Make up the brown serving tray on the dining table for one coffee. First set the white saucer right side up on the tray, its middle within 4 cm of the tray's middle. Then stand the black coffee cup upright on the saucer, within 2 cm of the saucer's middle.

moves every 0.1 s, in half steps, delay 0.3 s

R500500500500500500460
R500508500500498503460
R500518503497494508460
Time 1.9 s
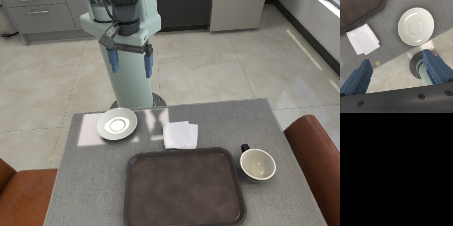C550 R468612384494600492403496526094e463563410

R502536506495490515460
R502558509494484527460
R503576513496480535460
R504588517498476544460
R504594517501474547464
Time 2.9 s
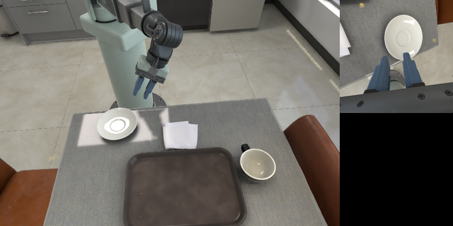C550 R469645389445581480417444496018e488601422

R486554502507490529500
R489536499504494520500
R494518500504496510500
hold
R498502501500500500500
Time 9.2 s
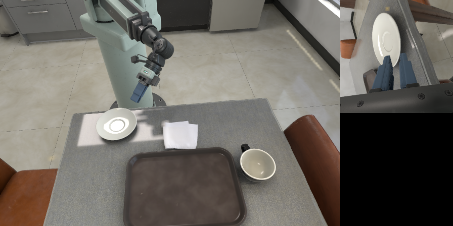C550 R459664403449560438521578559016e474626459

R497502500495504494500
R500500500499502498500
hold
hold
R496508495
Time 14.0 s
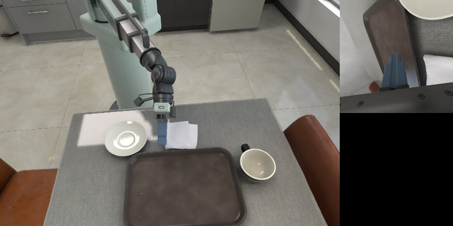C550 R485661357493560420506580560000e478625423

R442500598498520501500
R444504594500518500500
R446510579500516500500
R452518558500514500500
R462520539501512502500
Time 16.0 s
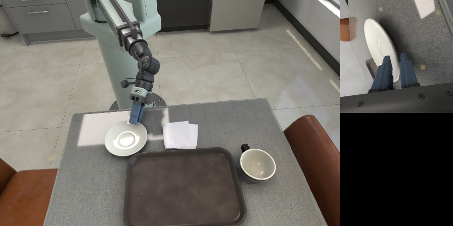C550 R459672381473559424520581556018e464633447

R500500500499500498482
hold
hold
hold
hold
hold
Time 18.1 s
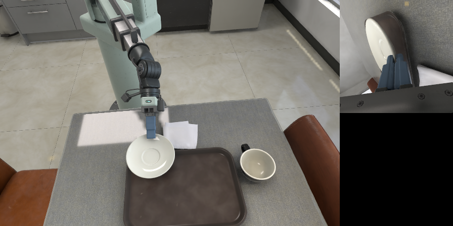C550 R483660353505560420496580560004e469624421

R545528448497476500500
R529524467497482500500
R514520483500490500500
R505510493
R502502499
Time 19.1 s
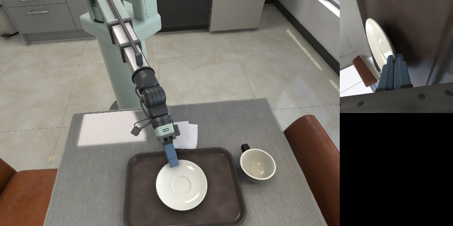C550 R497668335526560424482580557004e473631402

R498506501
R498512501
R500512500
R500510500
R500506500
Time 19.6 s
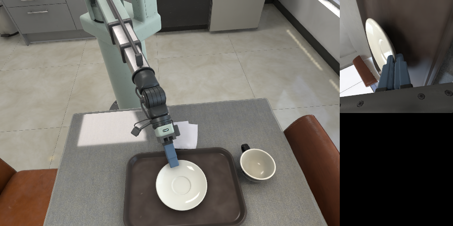C550 R497670336526559424481581556004e473632402

hold
hold
R500502500503500500513
hold
hold
hold
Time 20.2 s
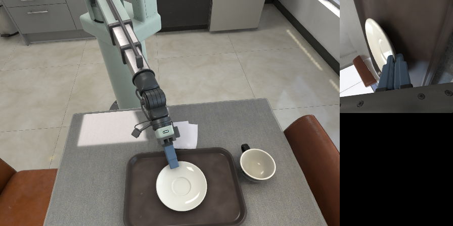C550 R497671335526559423482581556004e473634402

hold
hold
hold
hold
R498498504
R495496510
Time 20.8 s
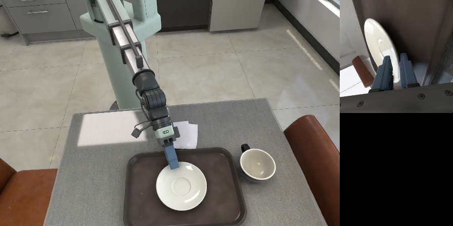C550 R497671335526559424482580556017e473634402

R495492518
R495486525498496504500
R503478534496490511500
R516470539494486521500
R535464541491478532500
R555460539487470540523
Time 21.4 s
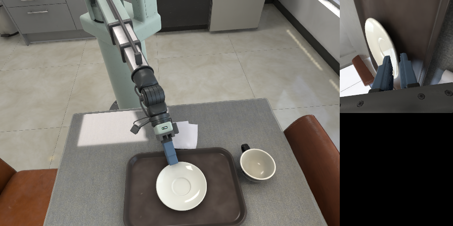C550 R496669340526559424478581555017e471631408

R569466533487466546500
R580470531487462549500
R587478530487462549500
R586482529487462549500
R590484525487462549500
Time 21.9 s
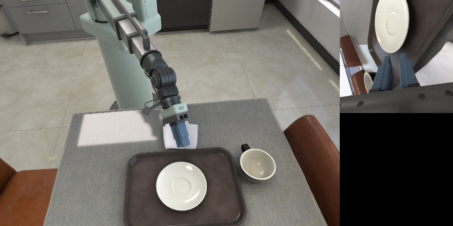C550 R510659351525561424439570536017e486622417

R589488520485462547500
R591494516487462549500
R590500512488462547500
R579506505489464542500
R564510500491470535500
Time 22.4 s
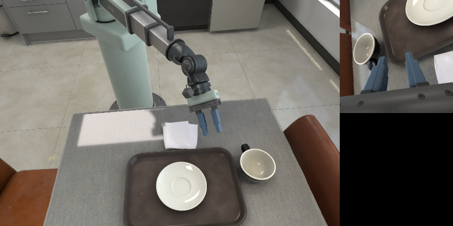C550 R534655358523562425407535500040e508618421

R546512497494480527500
R526512493496488517500
R510506496498492507500
hold
hold
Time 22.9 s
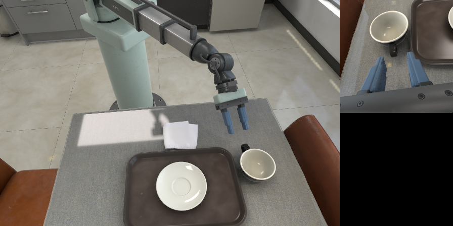C550 R552657358522563426404501473040e523620420

R500500500
R502502499
R503506495500502500500
R504512489
R509522479500502500500
R510530472
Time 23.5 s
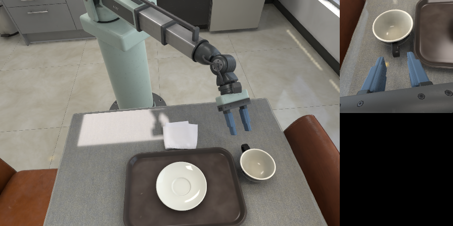C550 R552657358523563426404500471040e523620419

R512532471500502500500
R509530474
R507522478500502500500
R504516483500502500460
R502510487
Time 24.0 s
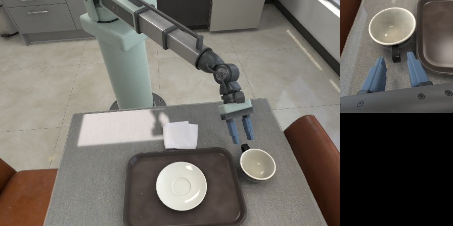C550 R555665351521563425404500473040e527627413

R502506493
R500502497
hold
hold
hold
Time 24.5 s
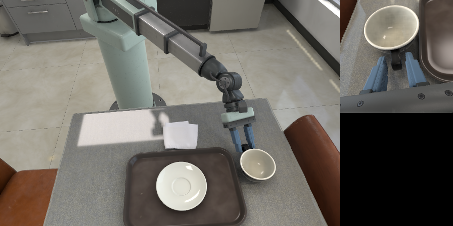C550 R556668348520563425404500473026e528629410

R498494501
R494486500
R480472496
R464460492499500498500
R443454489
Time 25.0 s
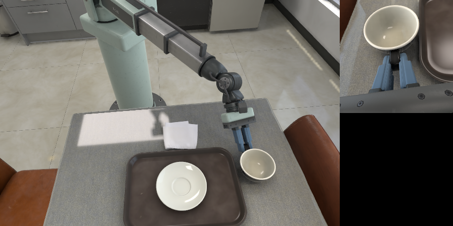C550 R555667348520564426404500473017e528628410

R422454486
R405464482497500500500
R398476480
R397486479
R394492479
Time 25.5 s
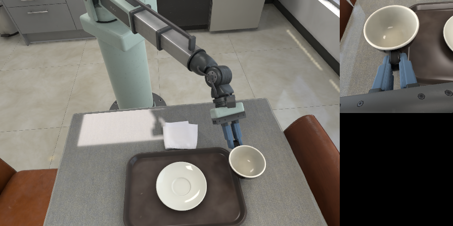C550 R538656344521563426404500473017e511619407

R399504479
R399512479
R413518483
R430524487
R452524491
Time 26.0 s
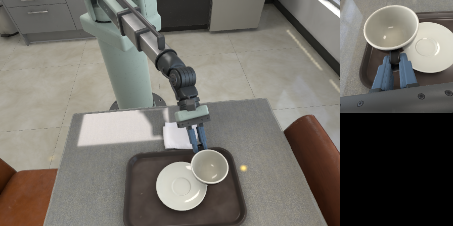C550 R512655339521563425404500473017e486619403

R472516495
R487508498
hold
hold
hold
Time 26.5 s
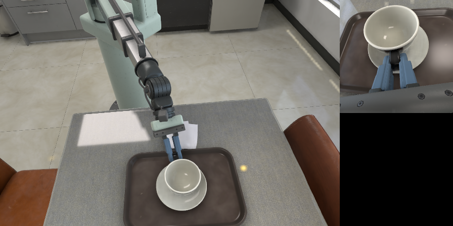C550 R497661336521563425404500473017e476623402

hold
R501504502
R501512502
R500516500
R500518500
R498512501
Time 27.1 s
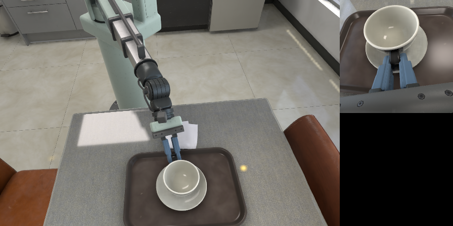C550 R498663336521563425404500473017e476624402

R498506501
R500502500
hold
hold
R500500500500500500515
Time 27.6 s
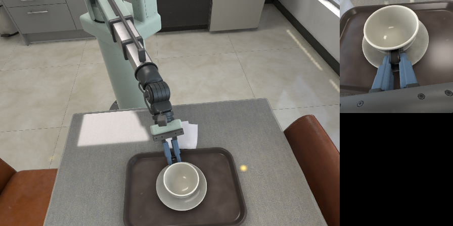C550 R498666336521563425404500473017e476627402

hold
hold
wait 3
R501500502500500500540
R500496506500500500540
R495488512500500500540
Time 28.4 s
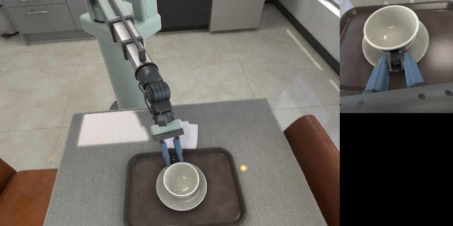C550 R498666336520563425404500473032e476627402

R493478525500500500540
R490466538500500500535
R487452549
R485442556
R483438557
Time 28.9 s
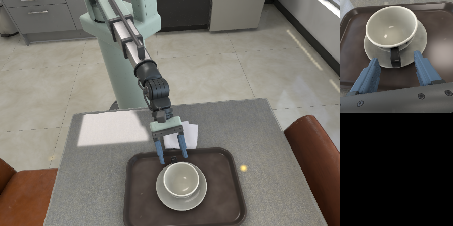C550 R497662340521563425404500473072e474623407

R485444553
R490460538
R494476521
R498488510
hold
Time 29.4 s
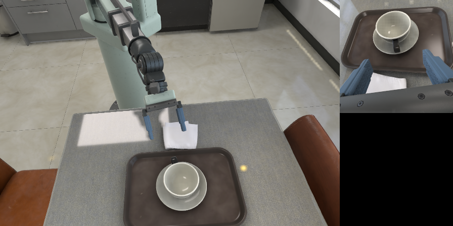C550 R492647355521563425404500473093e470610421

R500500500
hold
hold
hold
hold
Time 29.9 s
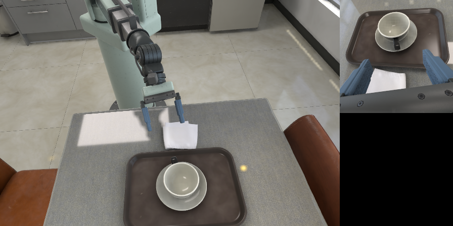C550 R492644357520563425404500473093e470609423

hold
hold
hold
hold
hold
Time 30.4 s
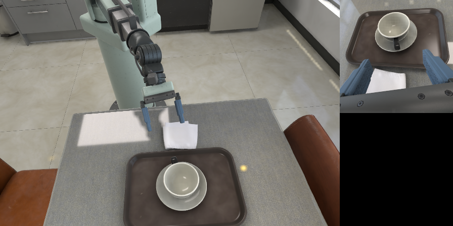C550 R492645357521563425404500473093e470609423

done
